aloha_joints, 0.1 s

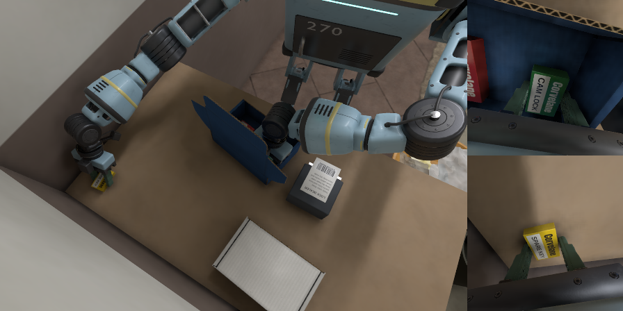R joints 78 39 -31 32 55 -62 -20, 649 -572 16, 39 -1 -92, 3 100 0, 47. L joints 106 -4 -112 88 -105 66 -104, 411 -98 23, 13 -6 -99, 39 92 0, 51. Torso joints 440. Base. Camera 738 -46 818, -35 -18 -92, -35 93 -5
[1.854, -0.074, -1.958, 1.544, -1.834, 1.150, -1.824, 0.46, 1.354, 0.680, -0.536, 0.558, 0.953, -1.079, -0.341, 0.43, 0.440, 0.000, 0.000, 0.000]

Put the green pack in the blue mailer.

[1.926, -0.051, -1.900, 1.605, -1.777, 1.204, -1.821, 0.60, 1.348, 0.695, -0.534, 0.598, 0.951, -1.102, -0.319, 0.41, 0.440, 0.000, 0.000, 0.000]
